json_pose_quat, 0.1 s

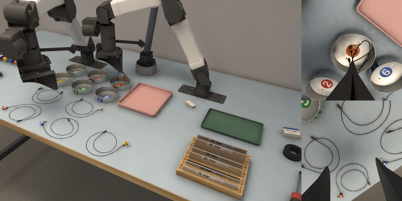R 433 -153 915, -4 0 -100, 57 82 -2, 75. L 172 -33 876, 0 2 -100, 92 40 1, 0. Camera 997 488 1378, -76 -34 -56, -44 90 4
{"right": {"position": [0.433, -0.153, 0.915], "rotation": [0.021, -0.296, -0.955, 0.005], "gripper": 0.075}, "left": {"position": [0.172, -0.033, 0.876], "rotation": [0.007, -0.546, -0.837, -0.010], "gripper": 0.000}}

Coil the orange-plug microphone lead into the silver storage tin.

{"right": {"rotation": [0.021, -0.296, -0.955, 0.006]}, "left": {"position": [0.171, -0.037, 0.871], "rotation": [0.002, -0.548, -0.836, -0.006]}}
